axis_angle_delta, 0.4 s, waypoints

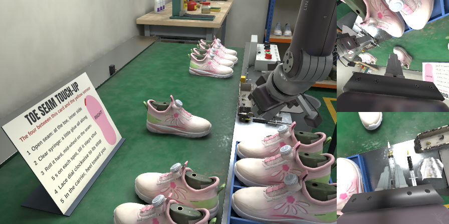R 317 8 69, 48 -12 -87, -22 -98 1, 16. L 397 218 185, 17 -64 -75, 84 49 -22, 0. Base. Camera 545 876 512, 9 -88 -46, -99 -11 0

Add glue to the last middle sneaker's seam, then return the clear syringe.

right position: 3.2 -1.8 1.8; rotation: -0.36 0.47 -0.81 16.7; gripper: 0.0
left position: -0.5 -0.7 0.1
base: 0.0 0.0 0.0
